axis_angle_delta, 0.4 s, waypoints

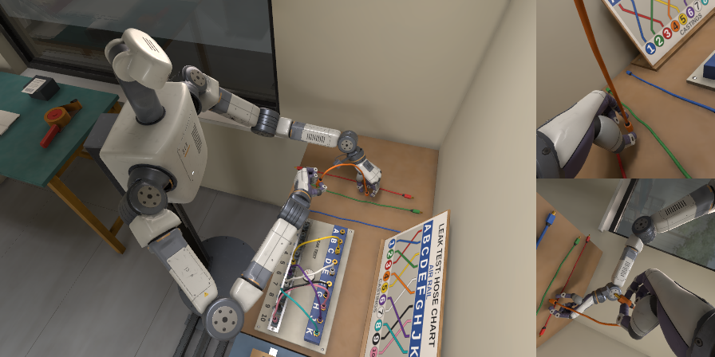R 513 32 259, 74 55 -39, -61 79 -3, 2, tips 19 34 106, 19 57 107, 6 46 62, -10 44 56, -23 42 51. L 692 155 24, 4 -18 -98, -85 52 -13, 17, tips 15 -25 124, 15 -69 125, 7 -44 74, -10 -40 66, -21 -39 60. Base. Camera 496 -639 1203, -14 57 -81, 99 12 -8

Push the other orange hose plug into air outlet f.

right position: 0.0 0.0 0.0; gripper: 0.0; thumb: 0.1 1.2 -0.6; index: 0.2 -1.1 -0.6; middle: 0.0 0.0 0.0; ring: 0.0 0.0 0.0; little: 0.0 0.0 0.0
left position: 0.0 0.0 0.1; rotation: 1.00 0.08 0.00 0.7; gripper: 1.0; thumb: 0.0 -0.5 0.0; index: 0.0 0.4 0.0; middle: 0.0 0.0 0.0; ring: 0.0 0.0 0.0; little: 0.1 0.0 -0.1
base: 0.0 0.0 0.0
